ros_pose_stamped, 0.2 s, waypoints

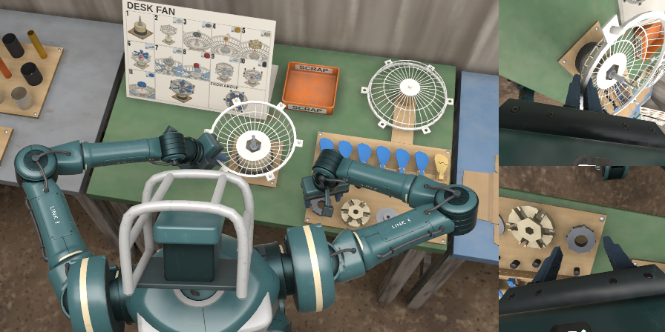R 302 -312 51, 0 0 -100, -6 100 0, 70. L 433 -65 111, 19 -49 -85, 31 -79 53, 7. Base. Camera -296 -85 1574, 43 -3 -90, -15 -99 -4
right_pose: {position: {x: 0.3022, y: -0.3119, z: 0.0509}, orientation: {x: 0.030, y: -1.000, z: -0.002, w: 0.001}}
right_gripper: {position: 0.0700}
left_pose: {position: {x: 0.4333, y: -0.0651, z: 0.1113}, orientation: {x: 0.945, y: 0.176, z: 0.049, w: 0.270}}
left_gripper: {position: 0.0072}
base: {forward: 0.0000, left: 0.0000, turn_left: 0.000}

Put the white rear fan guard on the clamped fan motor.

right_pose: {position: {x: 0.3021, y: -0.3118, z: 0.0510}, orientation: {x: 0.030, y: -1.000, z: -0.002, w: 0.001}}
left_pose: {position: {x: 0.4334, y: -0.0652, z: 0.1048}, orientation: {x: 0.944, y: 0.175, z: 0.051, w: 0.275}}
left_gripper: {position: 0.0000}
